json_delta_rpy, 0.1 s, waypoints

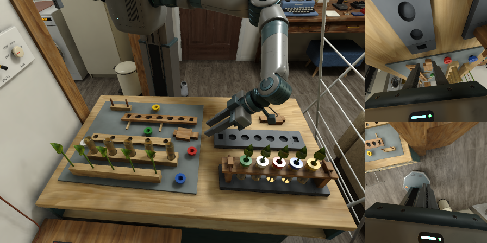R 374 -141 1259, 0 0 -100, 0 -100 0, 2. L 514 594 942, 15 -66 -74, 97 23 -1, 40. Base. Camera 998 744 1485, -62 -33 -71, -43 90 -5

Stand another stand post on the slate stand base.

{"right": {"position": {"x": -0.9, "y": -0.4, "z": 0.3}, "rotation": {"roll": 0.1, "pitch": 0.0, "yaw": 0.1}, "grip": 0.05}, "left": {"position": {"x": 10.5, "y": -12.7, "z": 0.0}, "rotation": {"roll": -1.7, "pitch": -0.9, "yaw": 0.0}}, "base": {"forward": 0.0, "left": -0.1, "turn_left": 0.0}}
